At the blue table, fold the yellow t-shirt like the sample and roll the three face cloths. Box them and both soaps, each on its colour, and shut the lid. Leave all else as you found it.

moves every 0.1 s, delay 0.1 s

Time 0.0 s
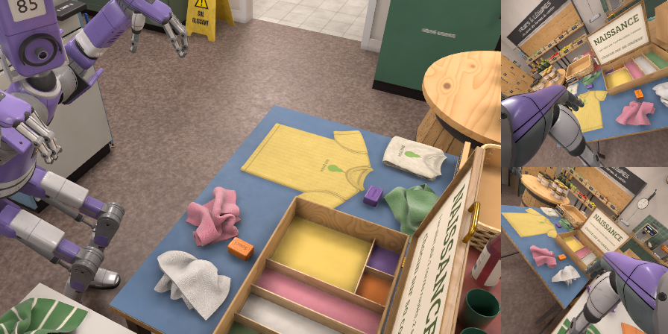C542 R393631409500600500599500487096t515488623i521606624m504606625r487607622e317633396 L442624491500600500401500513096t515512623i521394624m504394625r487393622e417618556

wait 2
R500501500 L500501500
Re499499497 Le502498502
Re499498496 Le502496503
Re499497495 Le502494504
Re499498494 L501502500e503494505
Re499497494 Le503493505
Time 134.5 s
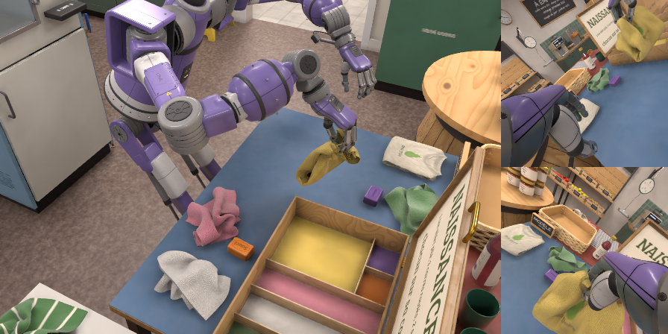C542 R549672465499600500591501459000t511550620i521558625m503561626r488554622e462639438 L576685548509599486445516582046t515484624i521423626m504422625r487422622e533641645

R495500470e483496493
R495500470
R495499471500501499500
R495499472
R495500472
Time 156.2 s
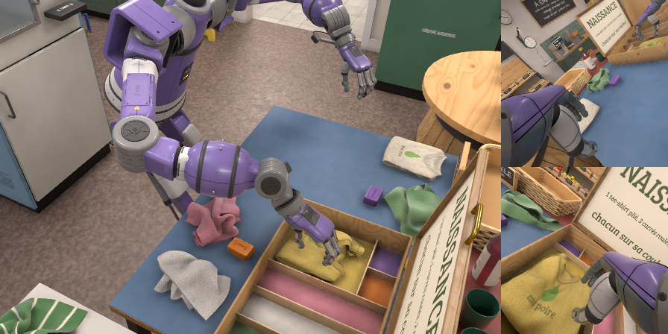C542 R535707414502600499591498460051t515515624i521580626m504581625r488581622e438648434 L576685548509599486445516582046t515484624i521423626m504422625r487422622e533641645

R506499512499501499500t500497500i500502500m500502500r500502500
R507499515t500495500i500504500m500504500r500504500
R507499517500501499500t500499500i500501500m500501500r500501500
R507499518500501498500
R507499517
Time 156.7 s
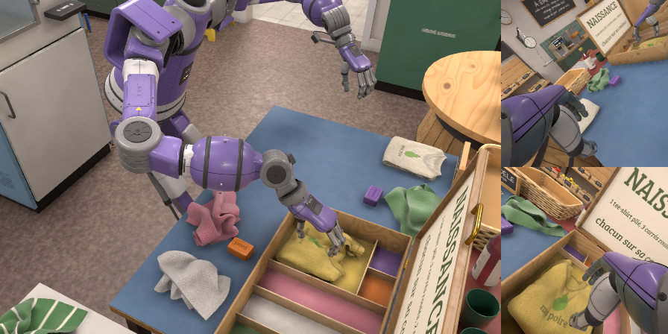C542 R538706421504600498591495458065t515507624i521587625m504587625r488588622e439650434 L576685548509599486445516582046t515484624i521423626m504422625r487422622e533641645

R505499511
R502499504499500500500
hold
hold
R503500507500501499500t500502500i500498500m500498500r500498500e503498500
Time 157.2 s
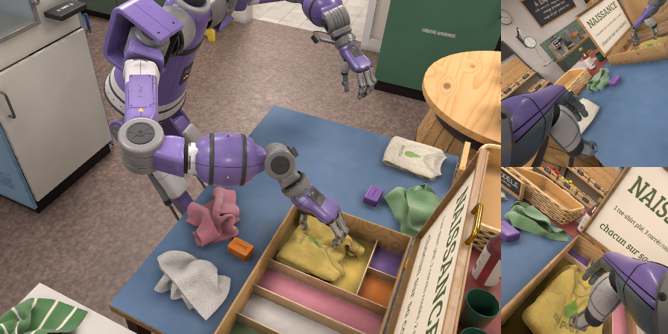C542 R539706425505600497590494458065t515507624i521587625m504587625r488588622e440650434 L576685548509599486445516582046t515484624i521423626m504422625r487422622e533641645

R506500514t500507500i500497500r500495500
R508500517500501499500t501521498i500489499m500494499
R507500516500501499500t500504500i500496500m500496500
R506499514499501499500t500502500i500497500r500497500
R505499512499501499500t500496501i500498501m500498501
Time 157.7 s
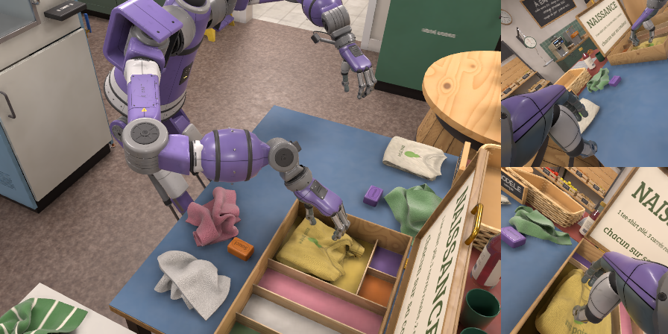C542 R542706431507600497590493456045t515521624i521579625m504582625r488583622e442651435 L576686548509599486445516582046t515484624i521423626m504422625r487422622e533641645

R504500509499501499500t500501500i500499500m500499500r500496500
R503501506t500509499i500495499m500497499
R501503503500500499500t500501500i500498500m500499500
R500507500t500497500i500500501m500497500
R499513499i500502500
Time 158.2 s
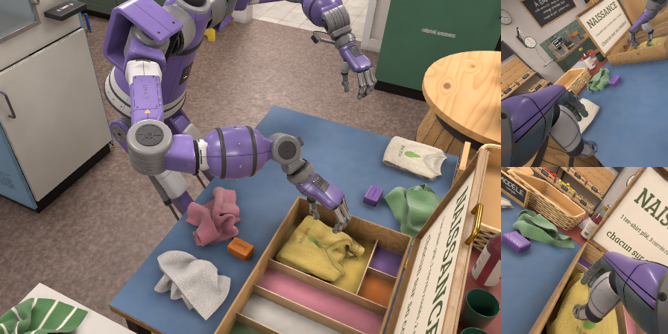C542 R544706435509600496589490455042t515521624i521576625m504579625r488578622e443652435 L576685548509599486445516582046t515484624i521423626m504422625r487422622e533641645

R500518500
R500520500
R500521500
R500517501
R500513500t500497500i500502500m500502500r500502500
